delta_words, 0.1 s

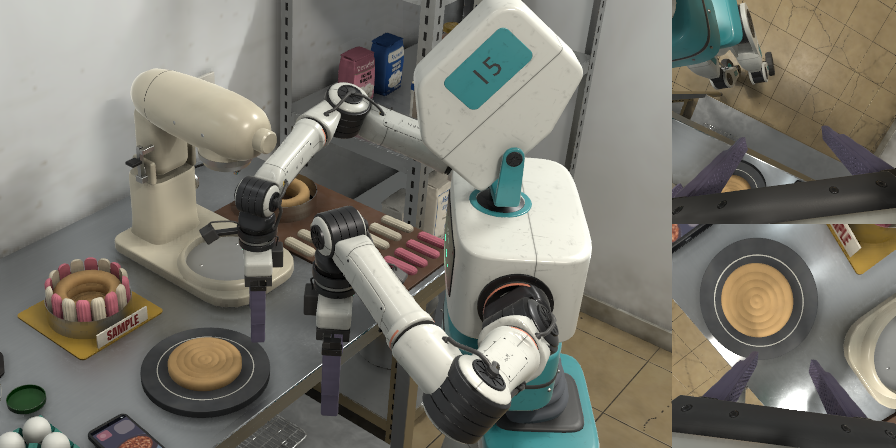R -105 1131 1451, -1 100 0, -10 0 100, 88. L 29 1003 1152, 0 100 0, -6 0 -100, 128. Camera 1204, 2 54 84, 100 -3 0

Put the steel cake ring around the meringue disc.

R right 42 up 1 away 40 cw 15 close 40 L right 0 tipaway 0
